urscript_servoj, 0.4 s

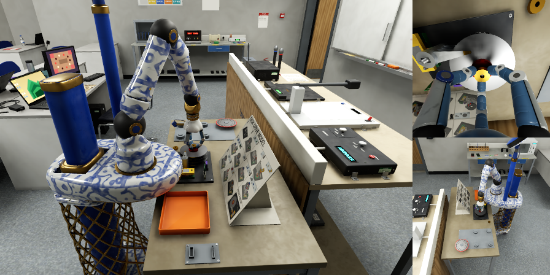R joints -47 25 14 132 -13 24 9, 230 291 898, 0 1 -100, 45 89 1, 23, tips 0 -18 146, 18 11 146, -16 10 146. Torso joints 578. Base. Camera 452 -749 1512, -13 87 -47, 99 15 0
servoj([-0.8248, 0.4303, 0.2401, 2.3019, -0.2348, 0.4253, 0.1512])
rq_move(214)
set_thumb([0.000, -0.018, 0.146])
set_index([0.018, 0.011, 0.146])
set_middle([-0.016, 0.010, 0.146])
set_torso([0.578])
set_base([0.000, 0.000, 0.0000])

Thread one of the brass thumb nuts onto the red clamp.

servoj([-1.0503, 0.4174, -0.0018, 2.3038, 0.0005, 0.4158, 0.8773])
rq_move(241)
set_thumb([0.000, -0.006, 0.140])
set_index([0.000, 0.000, 0.137])
set_middle([-0.002, 0.003, 0.139])
